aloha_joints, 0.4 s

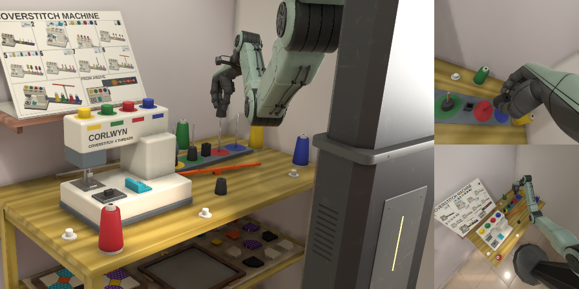R joints 31 46 73 11 -84 -16, 750 -332 197, -1 0 -100, 98 -22 -1, 22, tips 19 35 148, 31 75 150, 7 76 150, -13 52 68. Torso joints 594. Base. Camera -598 759 615, 74 -60 -31, -61 -79 6
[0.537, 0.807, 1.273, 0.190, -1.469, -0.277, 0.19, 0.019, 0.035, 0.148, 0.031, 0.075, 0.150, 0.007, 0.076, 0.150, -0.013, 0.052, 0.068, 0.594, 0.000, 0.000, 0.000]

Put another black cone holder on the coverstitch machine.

[0.535, 0.783, 1.247, 0.190, -1.419, -0.286, 0.06, 0.021, 0.050, 0.144, 0.029, 0.066, 0.148, 0.007, 0.069, 0.148, -0.013, 0.052, 0.068, 0.594, 0.000, 0.000, 0.000]
